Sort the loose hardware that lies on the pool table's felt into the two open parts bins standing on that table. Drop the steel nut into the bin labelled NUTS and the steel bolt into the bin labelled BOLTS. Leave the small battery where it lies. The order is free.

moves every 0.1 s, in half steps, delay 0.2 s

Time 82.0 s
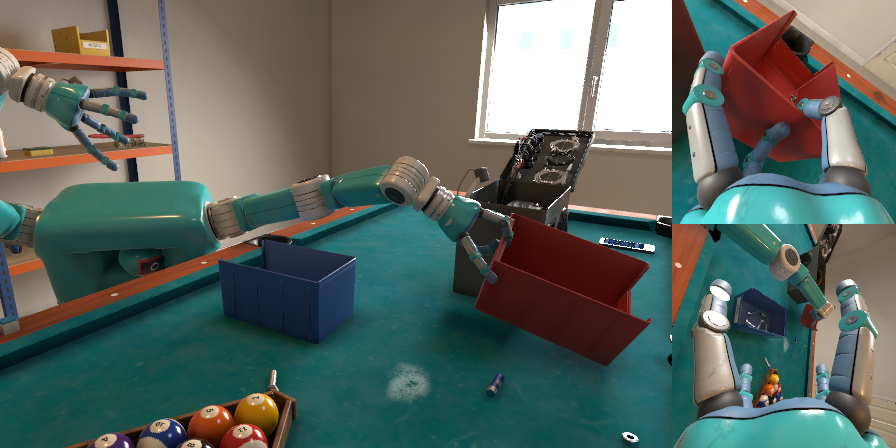C516 R407518462582546534551469420126t500427623i572500623m500572623r428500623e318546464 L577567442583552479535423447000t500510612i577500621m500498601r414500616e489558508

hold
hold
hold
L495490496501504494500
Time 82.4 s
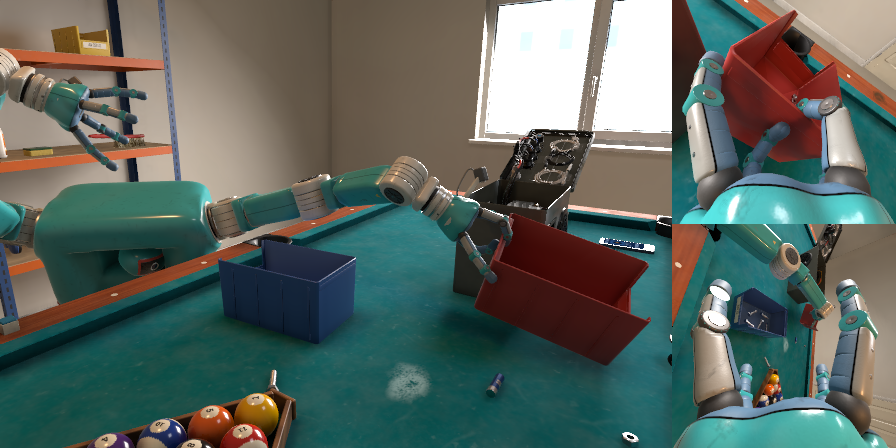C516 R407518462582546534551469420126t500427623i572500623m500572623r428500623e318546464 L577567442583552479535423448000t500510612i577500621m500498601r414500616e489558508

L490488490502508492500
L487490485502510489500
L489494483503512486500
L490498482504514488500
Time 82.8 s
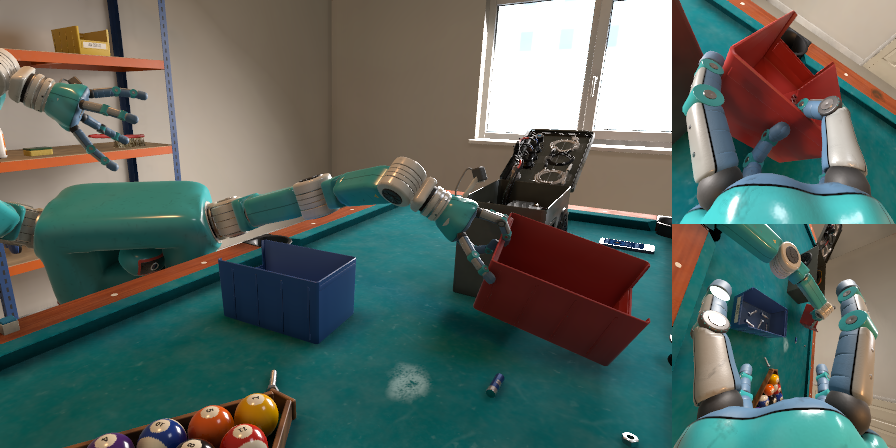C516 R407518462582546534551469420126t500427623i572500623m500572623r428500623e318546464 L576566441583550476531422445000t500510612i577500621m500498601r414500616e491558511

L492500484504514488500
L490500482504514488500
L493500483504516488500
L494502485505516487500
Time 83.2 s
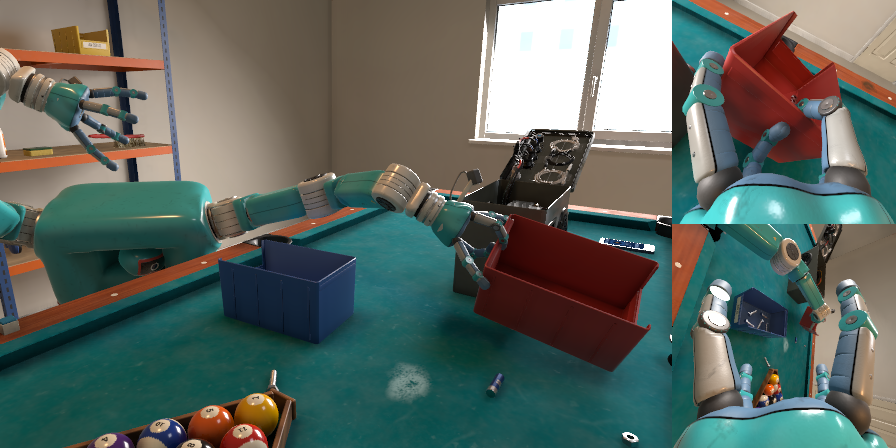C516 R407518462582546534551469420126t500427623i572500623m500572623r428500623e318546464 L574567436585544470519422440000t500510612i577500621m500498601r414500616e493558514

L494502485504516485500
L493500483503514486500
L493500483504514488500
L493502483504516488500
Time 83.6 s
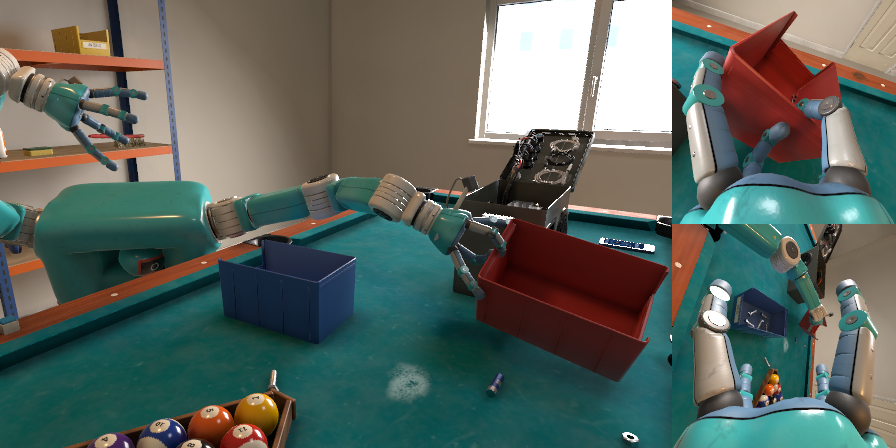C516 R407518462582546534551469420126t500427623i572500623m500572623r428500623e318546464 L573568432584538461505424435000t500510612i577500621m500498601r414500616e495560516

L495504482503516486500
L496504476501516487500
L494506470499516488500
L494508470499514488500
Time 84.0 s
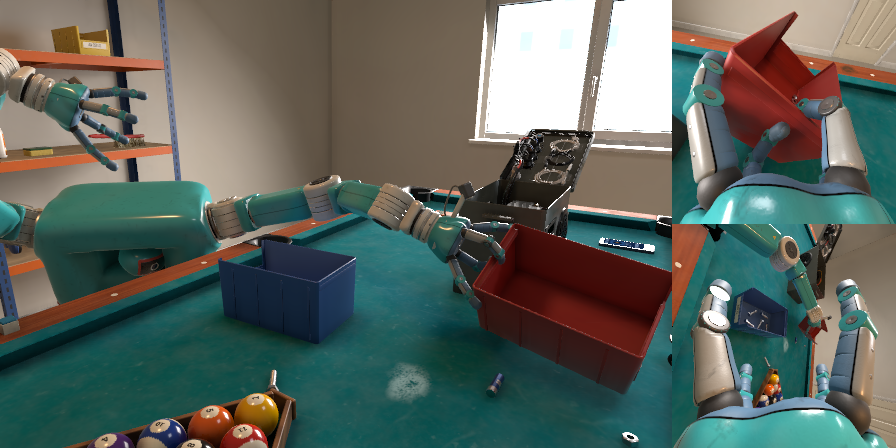C516 R407518462582546534551469420126t500427623i572500623m500572623r428500623e318546464 L572570427582533453491426433000t500510612i577500621m500498601r414500616e496561516

L496506473500512490500
L498502479499510491500
L499502484498510494500
L502502492
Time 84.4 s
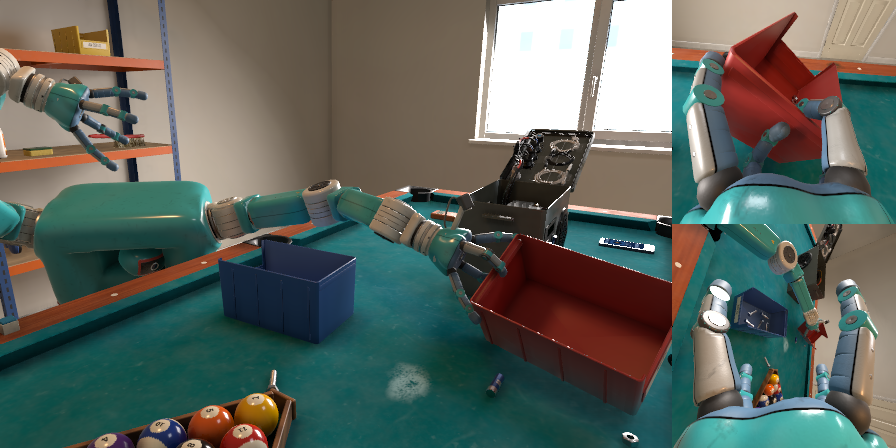C516 R407518462582546534551469420126t500427623i572500623m500572623r428500623e318546464 L571573421579529445480428433000t500510612i577500621m500498601r414500616e495564513

L501502497498502497500
L502502499498502497500
L503502501
L500502500r506500503
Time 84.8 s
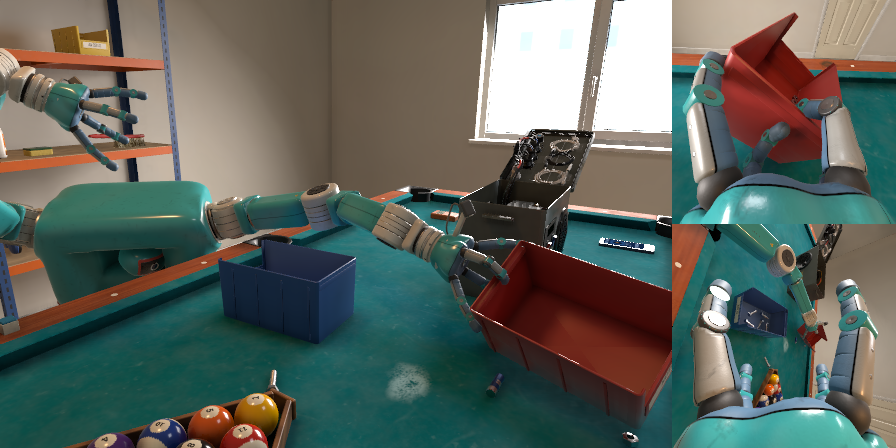C516 R407518462582546534551469420126t500427623i572500623m500572623r428500623e318546464 L571575418577527442476428434000t500510612i577500621m500498601r414500616e494565512

L499500498
hold
L501496502499502498500
Lr504500503
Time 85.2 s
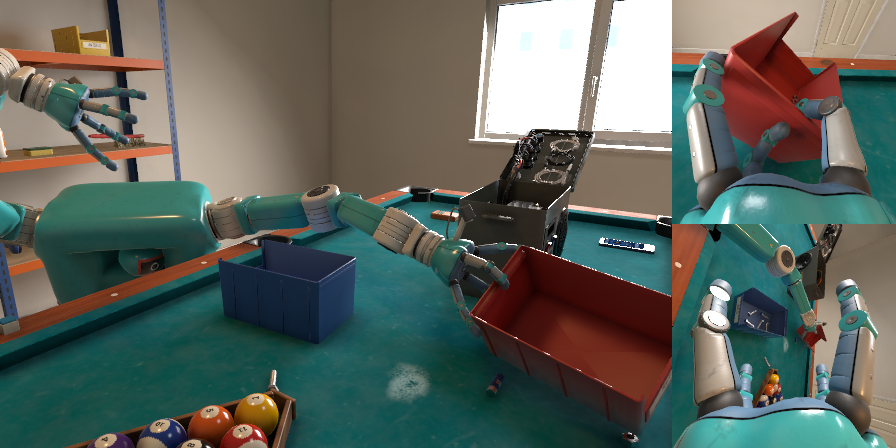C516 R407517462582546534551469420126t500427623i572500623m500572623r428500623e318546464 L571576418577527442476428435000t500510612i577500621m500498601r414500615e494566512

hold
hold
L504494499
L509494496499502498500t500491493m500501504r506500503
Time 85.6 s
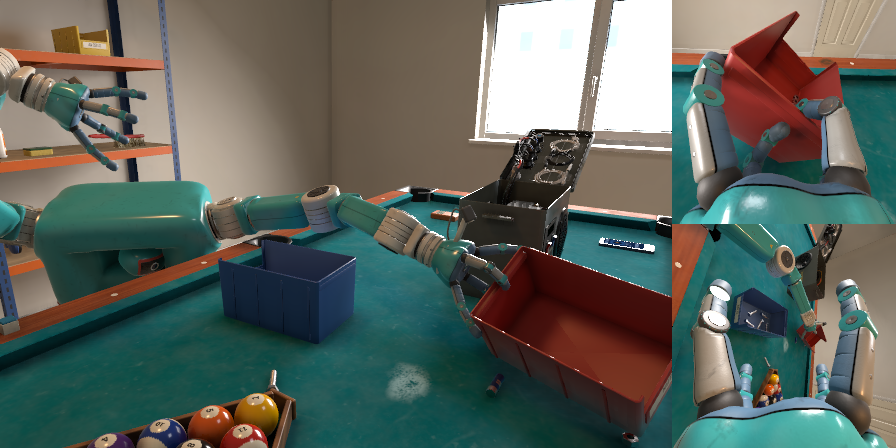C516 R407518462582546534551469420126t500427623i572500623m500572623r428500623e318546464 L571576418576527441475428435000t500510612i577500621m500498601r413500615e494566512

L508494497501504497500
L507492500502506496500
L506492501501510497500
L504492502499512498500r504500503
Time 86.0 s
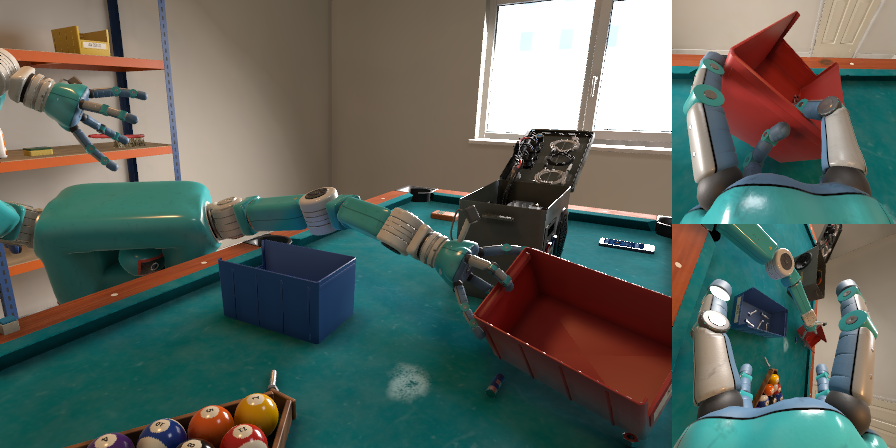C516 R407518462582546534551469420126t500427623i572500623m500572623r428500623e318546464 L573576417575528440474429434000t500509612i577500621m500499601r414500615e493567510

L506492501500512500500
L506490501500514500500
L502490499500514500500
L502488499500512500500r506500503
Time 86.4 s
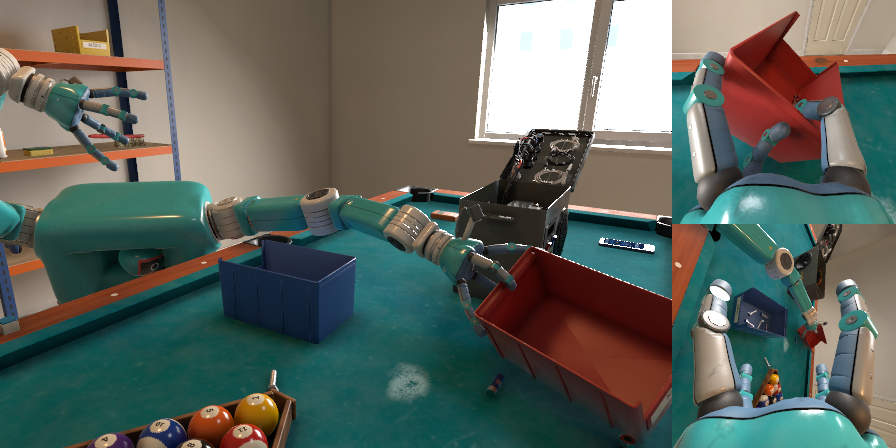C516 R407517462582546534551469420126t500427623i572500623m500572623r428500623e318546464 L574576417570528435469430436000t500509612i577500621m500499601r413500615e494568510

L498488497502512499500
L495490496502510499500
L492490496500508500500
L488490493500506500500r504500503
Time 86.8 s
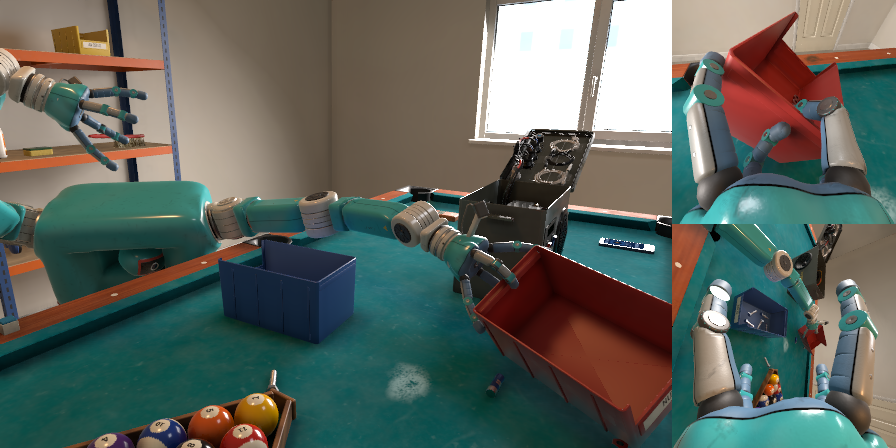C516 R407518462582546534551469420126t500427623i572500623m500572623r428500623e318546464 L574575416564530429463431438000t500509612i577500621m500499601r414500615e492569508

L487490495
L489488495500502500500
L491488497
L489490495500502500500
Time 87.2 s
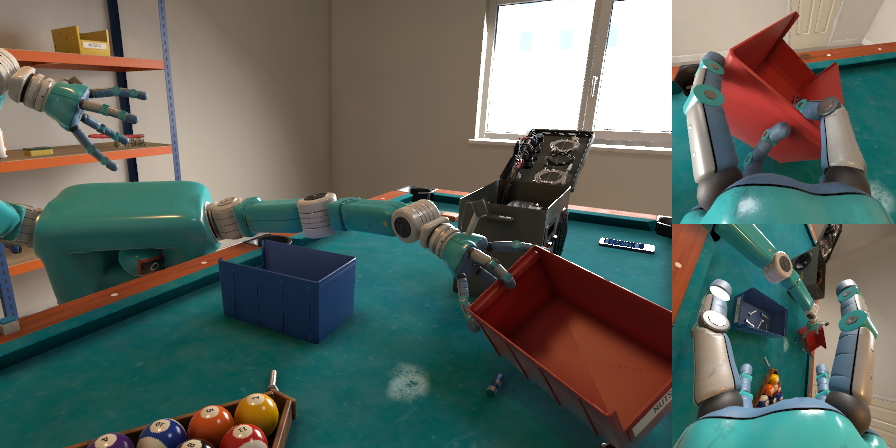C516 R407518462582546534551469420126t500427623i572500623m500572623r428500623e318546464 L572574415561531427462431438000t500509612i577500621m500499601r413500615e492568507

hold
L498494501
hold
hold
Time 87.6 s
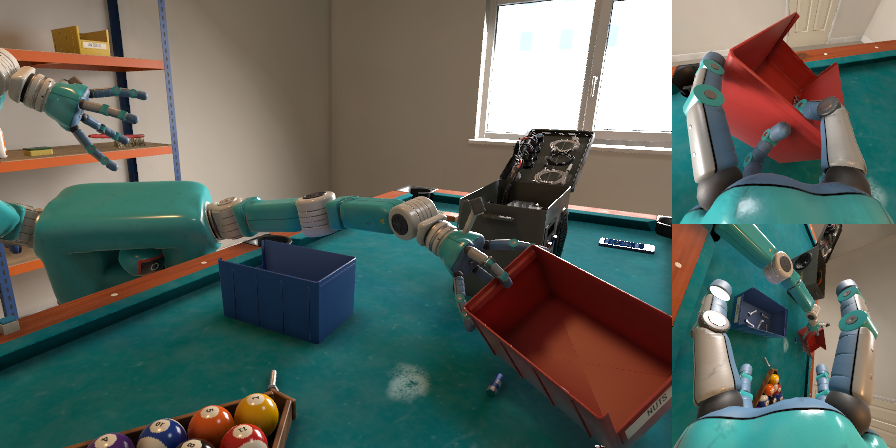C516 R407518462582546534551469420126t500427623i572500623m500572623r428500623e318546464 L570573414561532427462431438000t500509612i577500621m500499601r413500615e491568507

hold
L495490496502496499500
L487486492503492501500
L480484485503492501500
L481486486502492499500
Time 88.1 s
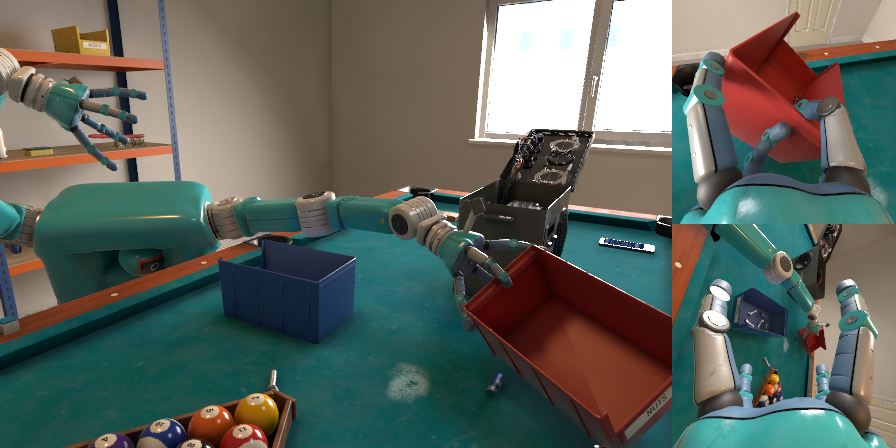C516 R407518462582546534551469420126t500427623i572500623m500572623r428500623e318546464 L570573413562533429463432436000t500509612i577500621m500499601r413500615e489567505

L480488489502494499500
L483488492
L487490495500500500500
L487492495500504500500
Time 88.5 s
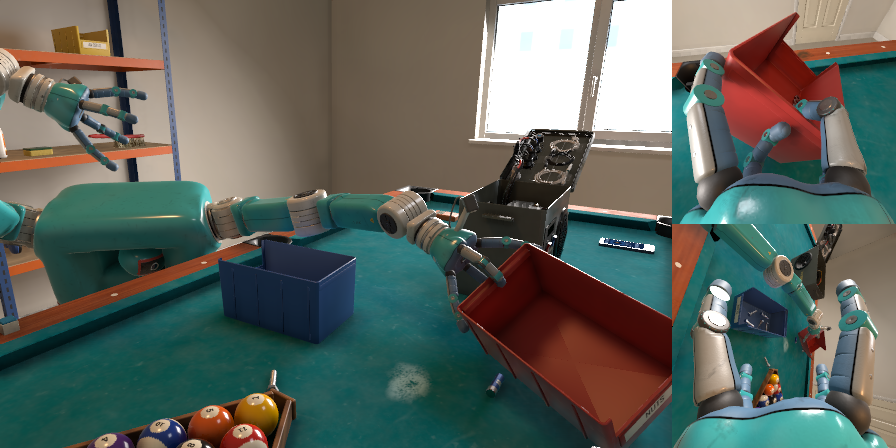C516 R407518462582546534551469420126t500427623i572500623m500572623r428500623e318546464 L566572410565536433467434433000t500509612i577500621m500499601r413500615e487565502

L487492495500506500500
L489492498499506498500
L492492498499506498500
L493492497499508498500
